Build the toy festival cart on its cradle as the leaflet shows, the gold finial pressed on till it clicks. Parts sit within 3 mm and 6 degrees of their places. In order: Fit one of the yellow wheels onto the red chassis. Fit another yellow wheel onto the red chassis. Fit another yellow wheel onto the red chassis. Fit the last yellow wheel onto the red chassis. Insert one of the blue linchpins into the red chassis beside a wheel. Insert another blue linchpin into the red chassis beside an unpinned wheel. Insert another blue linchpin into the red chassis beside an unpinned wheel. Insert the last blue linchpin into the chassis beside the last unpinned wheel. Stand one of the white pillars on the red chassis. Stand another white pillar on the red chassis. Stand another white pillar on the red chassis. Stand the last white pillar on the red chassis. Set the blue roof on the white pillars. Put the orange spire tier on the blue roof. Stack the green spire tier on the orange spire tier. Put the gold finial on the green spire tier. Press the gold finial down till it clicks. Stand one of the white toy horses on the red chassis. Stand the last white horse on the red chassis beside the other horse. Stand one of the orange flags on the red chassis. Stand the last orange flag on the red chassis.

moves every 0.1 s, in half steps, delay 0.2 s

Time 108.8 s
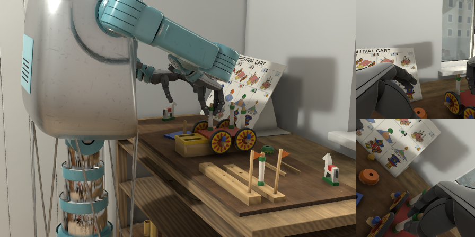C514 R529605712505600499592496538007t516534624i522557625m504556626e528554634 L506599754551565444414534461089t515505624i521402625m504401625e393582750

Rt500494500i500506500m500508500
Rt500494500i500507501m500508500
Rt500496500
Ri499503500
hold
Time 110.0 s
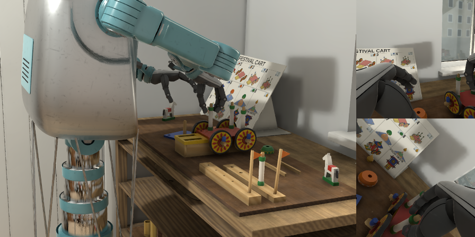C514 R529602712505600499592496538023t516528625i521565625m504566626e529552634 L506599754551565444414534461089t515505624i521402625m504401625e393582750

R541478432500514500500
R553488410500518502500
R557488406500520502500t500498500i500502500m500502499
R553490402500520502500e521492412
R549492400500520502500e517490410
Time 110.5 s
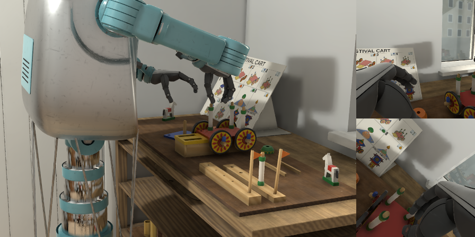C514 R534593703505600499595495531023t516528625i521565625m504566626e534548624 L506599754551565444414534461089t515505624i521402625m504401625e393582750

R545494398500520502500e509490408
R541498396500522502500e503490406
R535498394500520502500
R531500392500520502500
R529504392500520500500
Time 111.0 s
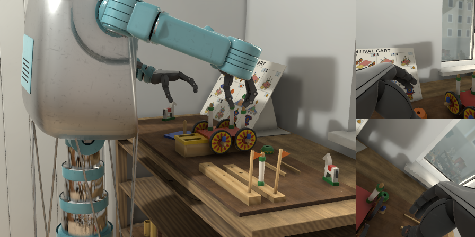C514 R549590674503600499599497511026t515526624i521567625m504568625e538546599 L506599754551565444414534461089t515505624i521402625m504401625e393582750

R527508392500522500500
R521514392500522502500e469486410
R517522394500520502500e465480414
R511530394500520502500
R507536396500520502500
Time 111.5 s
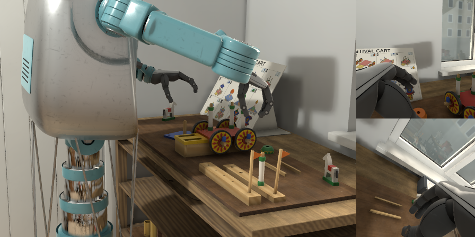C514 R556592645502600500600498492026t515526624i521567625m504568625e532544573 L506599754551565444414534461089t515505624i521402625m504401625e393582750

R503540398500520502500
R501540404500518500500
R501532422500516500500
R500524444500512500500
R500514470
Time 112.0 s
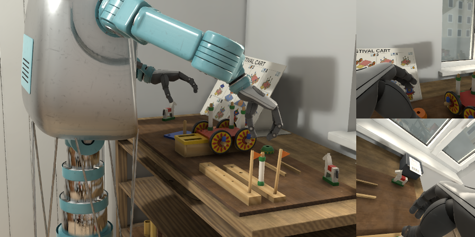C514 R558600620500600500597500476026t515526624i521567625m504568625e520540553 L506599754551565444414534461089t515505624i521402625m504401625e393582750

hold
hold
hold
R500514502
R500530502
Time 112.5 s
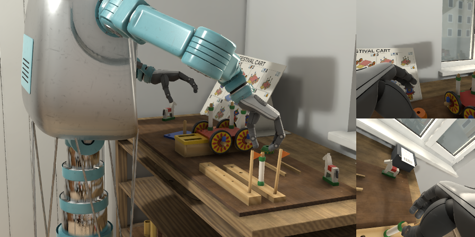C514 R558605610500600500595500470026t515526624i521567625m504568625e516538549 L506599754551565444414534461089t515505624i521402625m504401625e393582750

R500542502500500502500
R500544500t500504500i500498500m500498500
R500540500t500506500i500496500m500496500
R500534500i500496500
R500520500t500505500i500495500m500496500e504502504
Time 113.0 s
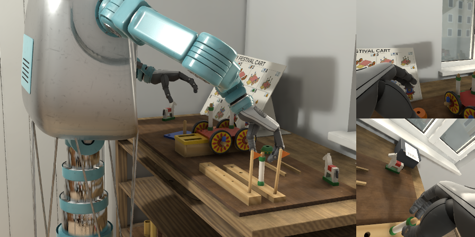C514 R558614610499600500595501470024t516528625i521566625m504567625e516541550 L506599754551565444414534461089t515505624i521402625m504401625e393582750

Rt500504500i500495500m500496500
Rt500504500i500495500m500496500
Rt499505500i500495500m500496500
Rt499505500i500495500m500496500
Rt500501500i500495500m500496500
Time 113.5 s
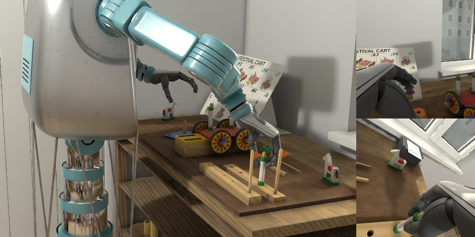C514 R558617611500600500595500470010t516535625i521559625m504561625e517543551 L506599754551565444414534461089t515505624i521402625m504401625e393582750

Rt500503499i500498500m500499500
Rt501508497i500497498m500499499
Rt501513495i500495497m500498498
Rt501511496
R500496500t500507498i500496499
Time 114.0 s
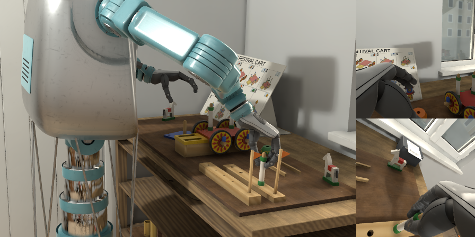C514 R558617610500600500595500470006t515537624i521556625m504559625e517543551 L506599754551565444414534461089t515505624i521402625m504401625e393582750

R500478500
R498456504
R494444528500496500500
R488442554500490500500
R483442572500486500500
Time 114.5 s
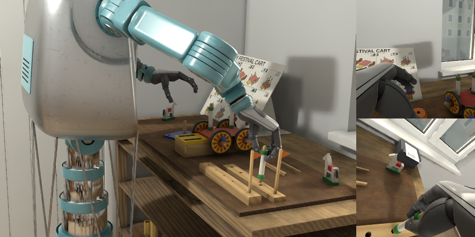C514 R557611611500600500595500470005t515538624i522556625m504560625e517541551 L506599754551565444414534461089t515505624i521402625m504401625e393582750

R481440580500486500500
R483444586500484500500e545506560
R485452590500484500500e547508570
R487464596500484500500e547510580
R491474600500484500500
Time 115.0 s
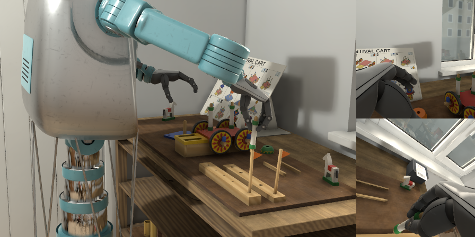C514 R553596631500600500598500482005t515538624i522556625m504560625e525542560 L506599754551565444414534461089t515505624i521402625m504401625e393582750

R495484602500484500500
R495492604500486500500
R497498604500486500500
R497500604500484500500t501508497i499495498m501495498e517504592
R497500604500484500500t501509497e513498590
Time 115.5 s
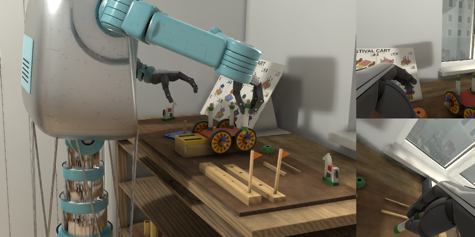C514 R551591655500600500600500495005t515538624i522556625m504560625e535546584 L506599754551565444414534461089t515505624i521402625m504401625e393582750

R495500604502484500500t501510497i499494498e505498590
R489504602502484500500m500495498e499502586
R477512596502484500500e491506580
R455526570502484498500
R438536543502484498500
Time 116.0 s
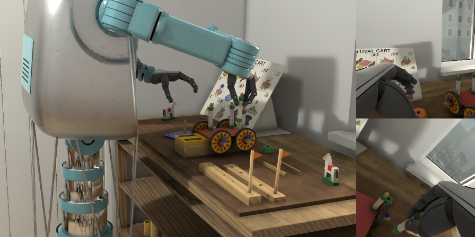C514 R549591686499600500599501511004t515538624i521555625m504560625e538546609 L506599754551565444414534461089t515505624i521402625m504401625e393582750

R446540520500488500500t501508497i499496498
R464536508500492500500t500506498i499497498m500496498
R484522500
R494508500i500497499
hold
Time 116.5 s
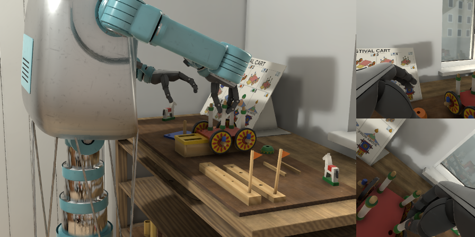C514 R537600694500600500598500521005t515538624i521556625m504559625e534552618 L506599754551565444414534461089t515505624i521402625m504401625e393582750

R500500500
hold
R498502500500500498500
R496504502500500494500
R494506502498500492500
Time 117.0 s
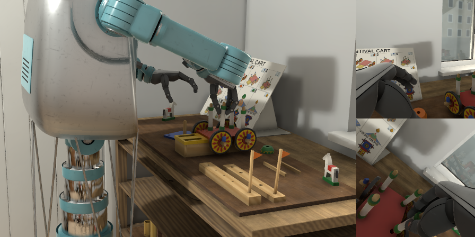C514 R537600694500600500598500521005t515538624i521556625m504559625e534553618 L506599754551565444414534461089t515505624i521402625m504401625e393582750

R494506502498500494500
R496508500498500496500
R498510500
R500510500
R500510500
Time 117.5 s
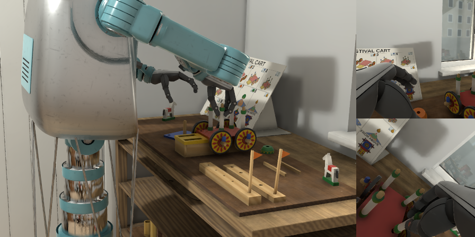C514 R536602694505600499598495521005t515538624i521556625m504559625e533554620 L506599754551565444414534461089t515505624i521402625m504401625e393582750

R500510500
R500510500
R500510500
R500510500
hold
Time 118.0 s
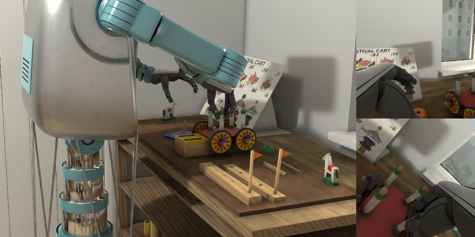C514 R536605694505600499598495521005t515538624i521556625m504559625e532555620 L506599754551565444414534461089t515505624i521402625m504401625e393582750

hold
hold
Rt500503499i500498499m500498499 L502504496506500506500t500494500i500507500m500505500
Rt500499500i500499500m500499500 L504510490512500512500t500488500i500513500m500511500
Ri500501500m500501500 L504514484520502518500t500488500i500513500m500512500
Rt500499500i500502500m500502500 L506518478526502522500t499488500i500513500m500512500
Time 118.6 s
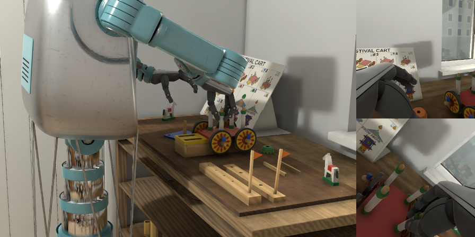C514 R536606694505600499598495521005t515538624i521556625m504559625e532555620 L506599754550567445414533461086t516504624i521403625m504402625e393581751

Rt500498500i500503500m500503500 L506520478530502524500t499488500i500513500m500512500
Rt500497500i500504500m500503500 L508520478530502526500t500489500i500513500m500512500
Rt500493500i500507500m500506500 L508520478530502526500t500490500i500512500m500512500
R500498500m500504500 L508520478530502526500t500490500i500504500m500512500
R500482500m501501500e508486502 L506522478530502526500t500491500i500504500m500505500
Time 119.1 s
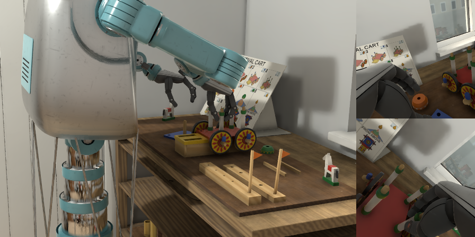C514 R536606694505600499598495521011t515535624i521559625m503562625e532555620 L507605749534586462408523469047t515485624i521425625m504422626e397582753

R500462500t500498500 L506522476530502526500t500497500i500503500m500505500
R502448500 L508522476530502526500t500496500
R502442496500498500500i500501500 L508520478528502524500t500498499i500501500m500503499
R506450472500490500500 L506518482524502518500t501491498i500504499m500504499
R510466448500478502500 L504512486518502514500t500498500i500501500m500501500
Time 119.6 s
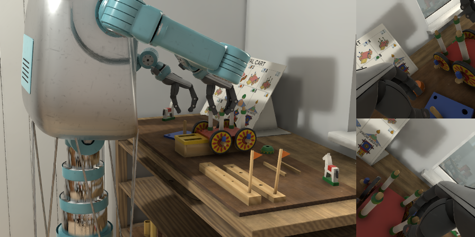C514 R536599694505600499598495521021t515529624i521564625m504565625e534552620 L508611744511598487403507475028t515476625i521433625m504433626e410586752

R515484430500470502500e521474402 L502506492t500493499i500504499m500502499
R515498426498468502500e513476390 Lt499503501i500499501m500498501
R513518432498468504500e499486394
R510532442500470504500e491494404 Lt500504501m500498501
R508534454500478502500
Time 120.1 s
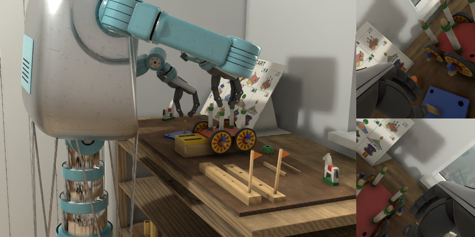C514 R538592683505600500593496538021t515529624i521565625m504565625e538546602 L509614742500600500403500477018t515469624i521436625m504436625e417588751

R506528468500484502500
R502516486
hold
R500500500500500500500
R502500500
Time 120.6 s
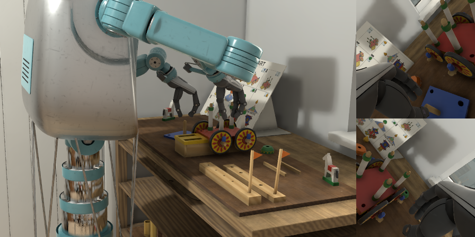C514 R540599671503600500582498557021t515529624i521565625m504565625e536545585 L509614742500600499403500477024t515473624i521434626m504434626e417588751

hold
L500504500
L500522500
L500542498502500502500t500496500i500504500m500504500
L498550498t500494500i500506500m500506500
L500546500500500500500i500506500
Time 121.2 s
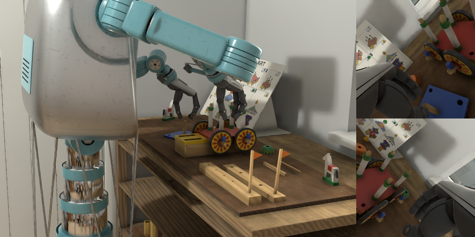C514 R540599671503600500582498557021t515529624i521565625m504565625e536545585 L509617742500600500403500477024t515473624i521434626m504434626e416588750

L500528500t500495500i500506500m500506500
Lt500495500i500506500m500506500
L500500500t500495500i500506500m500506500
Lt500495500i500507500m500506500
Lt500497499i500503499m500502499
